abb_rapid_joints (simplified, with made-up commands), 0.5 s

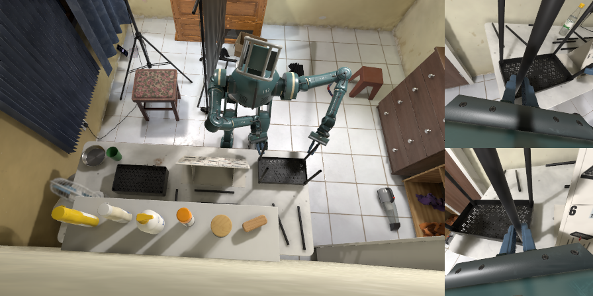R joints 102 4 -117 125 27 -82 119, 410 70 126, 80 30 -53, 35 -94 0, 13. L joints 60 109 -76 129 109 -16 -23, 410 366 169, 75 -39 -53, -45 -89 0, 13. Torso joints 288. Base. Camera 1008 -175 1582, -39 0 -92, -5 100 2
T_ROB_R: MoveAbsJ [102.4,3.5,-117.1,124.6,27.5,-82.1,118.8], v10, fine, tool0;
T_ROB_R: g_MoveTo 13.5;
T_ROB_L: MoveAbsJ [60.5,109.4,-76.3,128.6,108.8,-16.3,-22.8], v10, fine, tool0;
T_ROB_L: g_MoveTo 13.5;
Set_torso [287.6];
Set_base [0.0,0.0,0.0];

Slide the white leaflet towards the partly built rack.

T_ROB_R: MoveAbsJ [102.6,3.5,-117.3,124.6,27.7,-81.8,119.1], v10, fine, tool0;
T_ROB_R: g_MoveTo 37.5;
T_ROB_L: MoveAbsJ [60.4,109.4,-76.4,128.6,108.7,-16.2,-22.9], v10, fine, tool0;
T_ROB_L: g_MoveTo 37.5;
Set_base [0.0,-0.2,0.0];
